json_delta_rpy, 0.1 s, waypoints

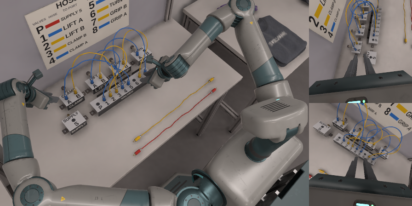R 585 -39 1063, 55 5 -83, 37 -91 19, 24. L 742 327 1066, 20 -46 -86, -95 -31 -5, 24. Base. Camera 91 460 2038, 33 -39 -86, -66 -74 9

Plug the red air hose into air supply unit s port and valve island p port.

{"right": {"position": {"x": -38.2, "y": -73.1, "z": 10.0}, "rotation": {"roll": -12.4, "pitch": 13.1, "yaw": 10.5}}, "left": {"position": {"x": -75.6, "y": -39.8, "z": 10.0}, "rotation": {"roll": 16.1, "pitch": 3.8, "yaw": -2.7}}, "base": {"forward": 0.8, "left": -0.5, "turn_left": 0.0}}
